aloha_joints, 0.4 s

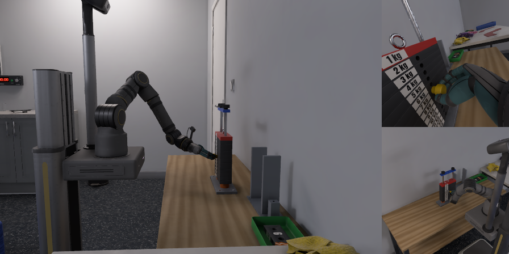R joints -72 50 -35 121 101 -44 53, 491 93 140, 89 1 -46, 2 -100 1, 19, tips 12 23 104, 19 54 106, 5 54 106. Torso joints 528. Base. Camera 332 -1203 438, 5 99 -13, 100 -5 0
[-1.250, 0.870, -0.610, 2.115, 1.765, -0.764, 0.932, 0.23, 0.012, 0.023, 0.104, 0.019, 0.054, 0.106, 0.005, 0.054, 0.106, 0.528, 0.000, 0.000, 0.000]

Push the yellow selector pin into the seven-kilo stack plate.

[-1.249, 0.872, -0.608, 2.111, 1.766, -0.765, 0.931, 0.28, 0.012, 0.020, 0.104, 0.020, 0.057, 0.105, 0.005, 0.056, 0.106, 0.528, 0.000, 0.000, 0.000]
